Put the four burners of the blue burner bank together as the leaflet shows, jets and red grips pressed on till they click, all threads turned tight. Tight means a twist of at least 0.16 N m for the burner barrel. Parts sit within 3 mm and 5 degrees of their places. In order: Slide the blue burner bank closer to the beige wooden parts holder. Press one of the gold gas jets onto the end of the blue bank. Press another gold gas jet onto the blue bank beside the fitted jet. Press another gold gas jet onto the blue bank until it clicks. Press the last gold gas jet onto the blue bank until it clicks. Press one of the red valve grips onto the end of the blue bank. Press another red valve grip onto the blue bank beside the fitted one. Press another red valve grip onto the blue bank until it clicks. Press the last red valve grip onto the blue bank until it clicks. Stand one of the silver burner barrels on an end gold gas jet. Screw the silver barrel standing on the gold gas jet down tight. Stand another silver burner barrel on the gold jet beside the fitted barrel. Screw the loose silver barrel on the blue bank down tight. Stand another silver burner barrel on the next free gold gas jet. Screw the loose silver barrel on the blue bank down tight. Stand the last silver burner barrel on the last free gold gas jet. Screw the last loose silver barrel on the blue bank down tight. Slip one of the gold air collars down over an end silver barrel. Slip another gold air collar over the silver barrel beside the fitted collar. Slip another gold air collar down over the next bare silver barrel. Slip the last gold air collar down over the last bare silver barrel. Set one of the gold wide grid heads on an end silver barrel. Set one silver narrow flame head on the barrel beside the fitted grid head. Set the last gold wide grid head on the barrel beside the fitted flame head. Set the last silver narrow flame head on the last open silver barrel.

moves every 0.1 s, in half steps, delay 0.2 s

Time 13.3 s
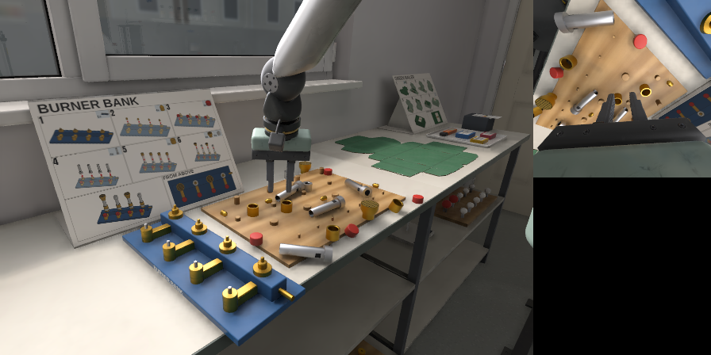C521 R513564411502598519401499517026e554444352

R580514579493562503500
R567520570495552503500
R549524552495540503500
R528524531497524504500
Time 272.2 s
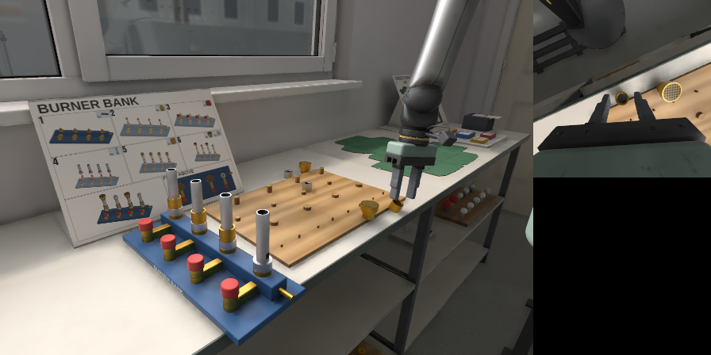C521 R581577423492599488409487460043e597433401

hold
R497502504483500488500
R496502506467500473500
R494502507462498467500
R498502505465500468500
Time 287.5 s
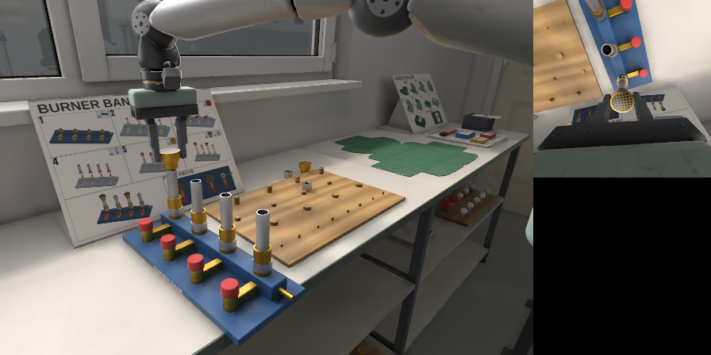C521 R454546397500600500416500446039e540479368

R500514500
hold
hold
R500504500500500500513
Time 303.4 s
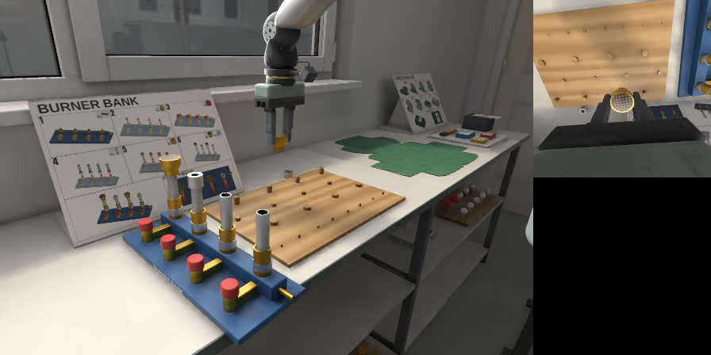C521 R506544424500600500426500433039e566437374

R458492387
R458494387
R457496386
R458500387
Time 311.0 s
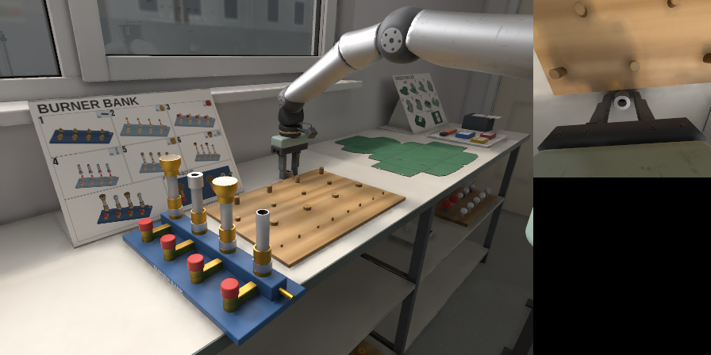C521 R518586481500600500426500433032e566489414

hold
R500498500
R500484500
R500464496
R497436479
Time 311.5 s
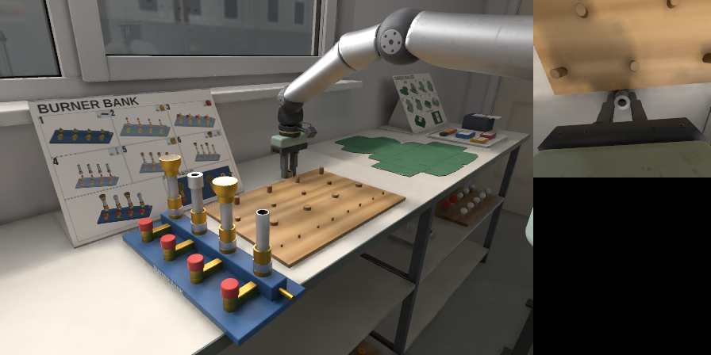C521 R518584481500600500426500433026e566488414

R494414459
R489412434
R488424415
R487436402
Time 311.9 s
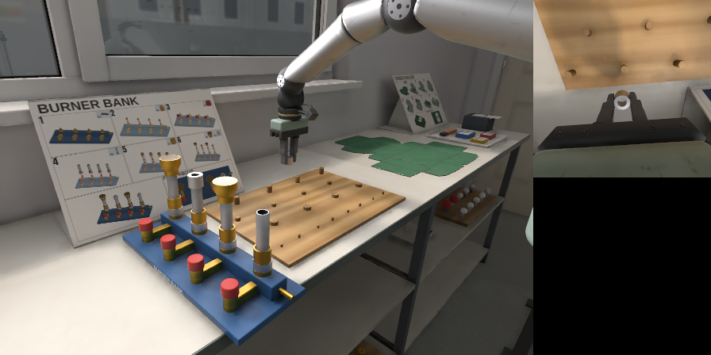C521 R517568472500600500426500433026e565470407

R486446396
R483456391
R484462388
R484468386
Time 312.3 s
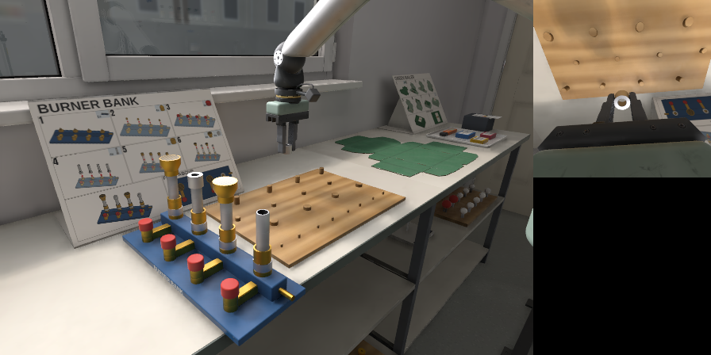C521 R513556449500600500426500433026e565450391

R484472386
R484476386
R484480383
R483484384
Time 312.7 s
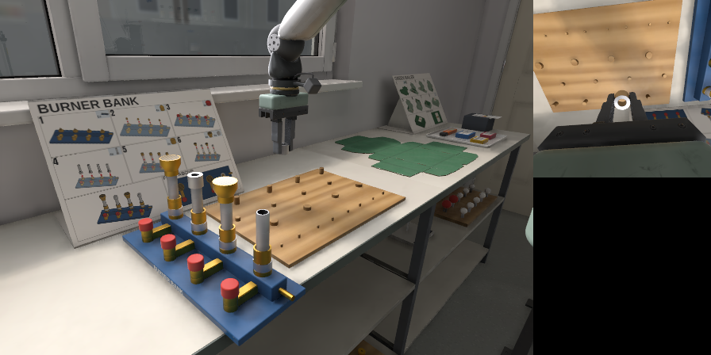C521 R510549424500600500426500433026e566438375

R483486384
R484488382
R484490382e511478448
R483494384
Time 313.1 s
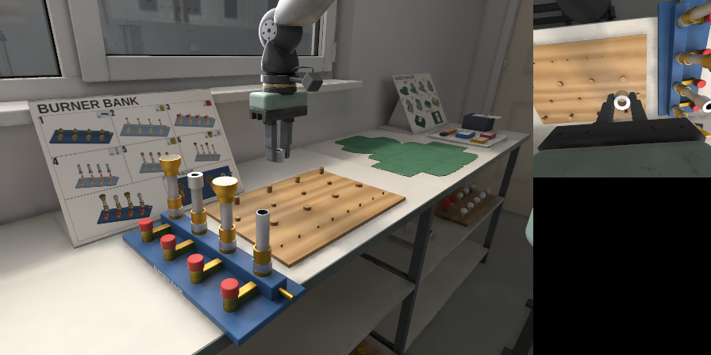C521 R506546397500600500426500433026e568432361

R483496384
R482498382
R484500388
R488504404
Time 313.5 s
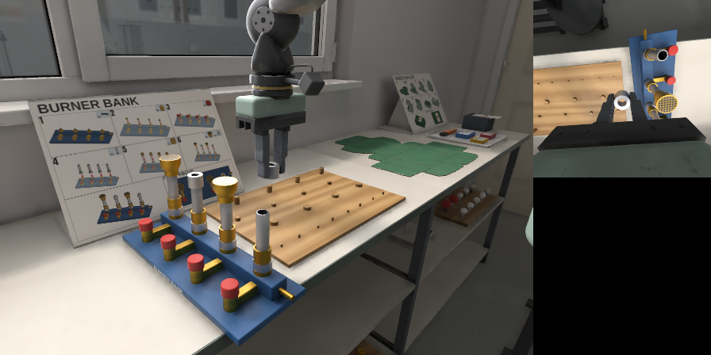C521 R502545371500600500426500433026e569429349

R490508423
R493512452
R496514478
R498508492
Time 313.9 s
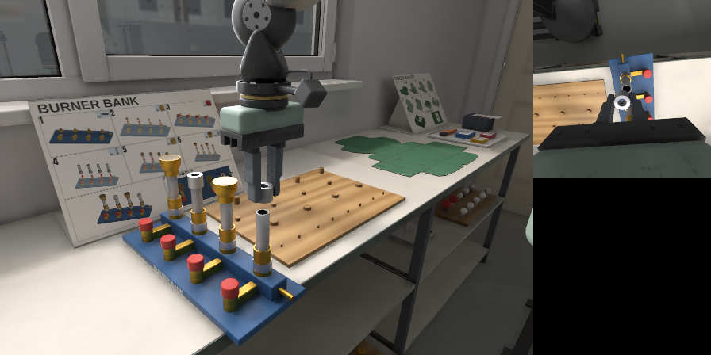C521 R500547354500600500426500433026e568430341

hold
hold
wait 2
R500504500
R501508502
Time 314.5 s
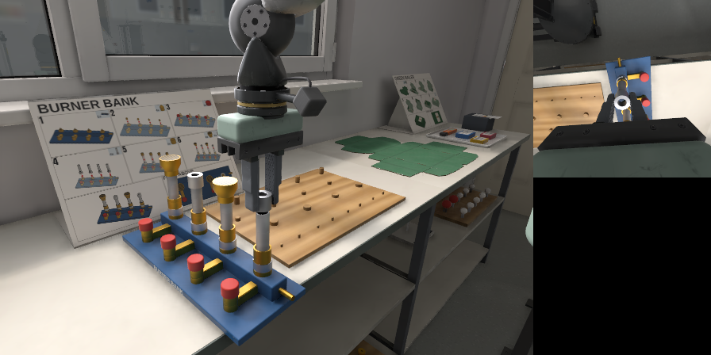C521 R500548353500600500426500433026e567430341

R501514502
R500516500
R500516500
R501516502
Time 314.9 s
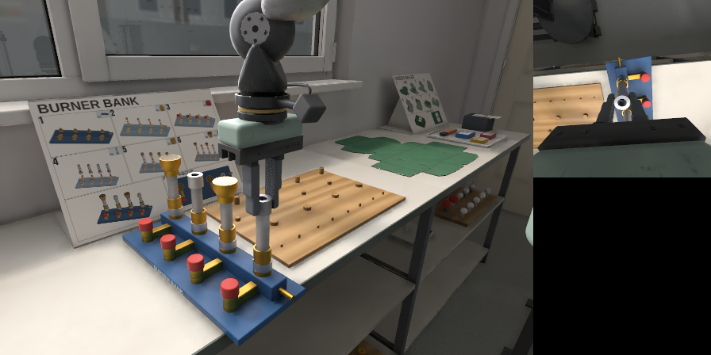C521 R500550353500600499426500433026e566431341

hold
R498504501
hold
hold
R498502501
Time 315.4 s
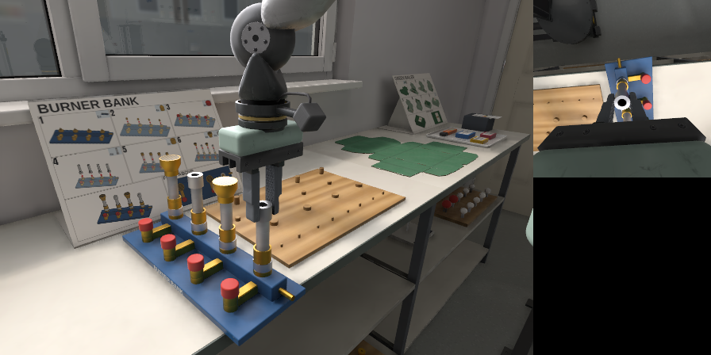C521 R500552353500600500426500433026e565432341

R498500501500500500513
R498498501
hold
hold
R500496500
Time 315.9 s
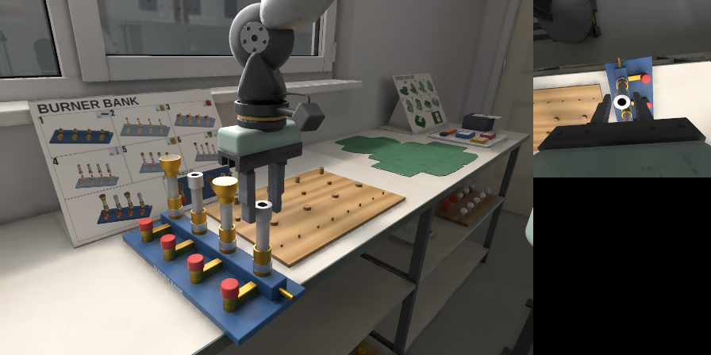C521 R500552353500600500426500433039e565432341

R502482499
R506460499
R528432498
R554414497
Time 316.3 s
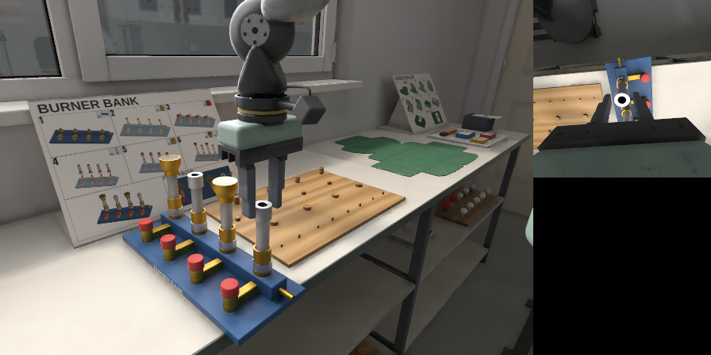C521 R500547353500600500426500433039e568430341

R583422494
R603444493
R601468494
R589486496
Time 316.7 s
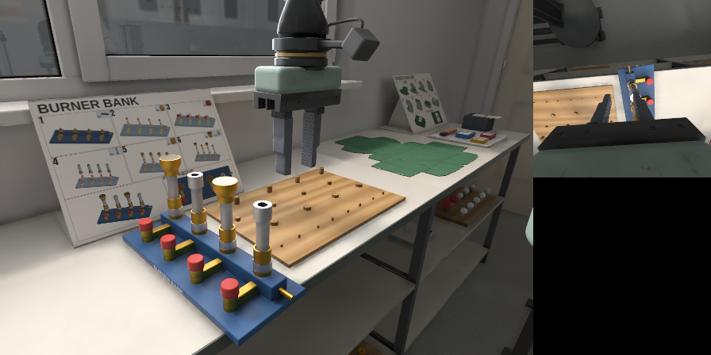C521 R517531352500600500426500433039e588417341

R562500495
R536506496
R515504499
hold
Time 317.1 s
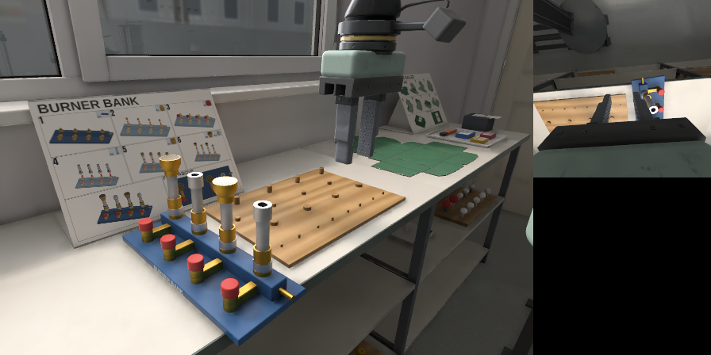C521 R532530351500600500426500433039e600412342

hold
hold
hold
hold
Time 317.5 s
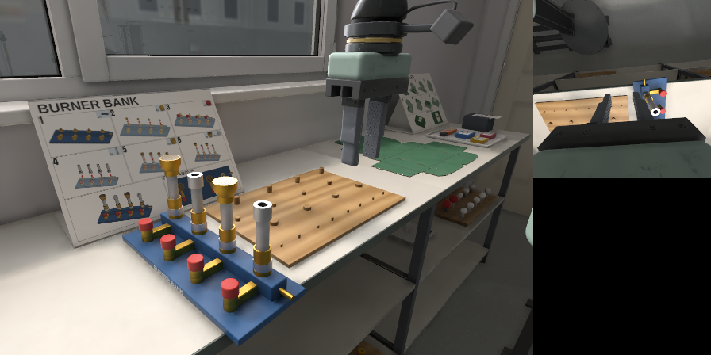C521 R532530351500600500426500433039e600412342

hold
hold
hold
hold
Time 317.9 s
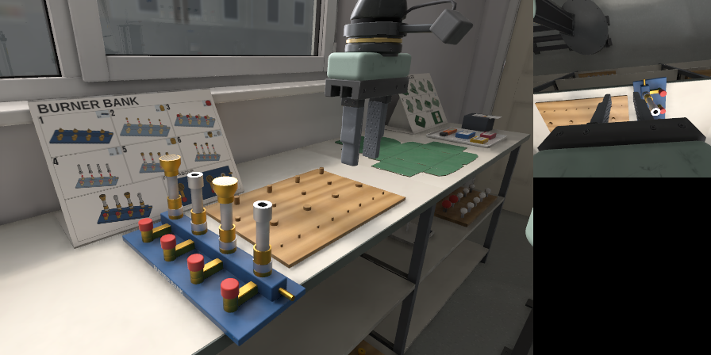C521 R532530351500600500426500433039e600412342

hold
hold
hold
hold
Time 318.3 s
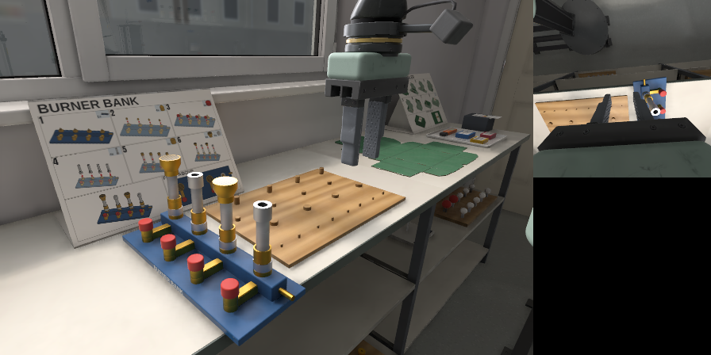C521 R532530351500600500426500433039e600412342

done
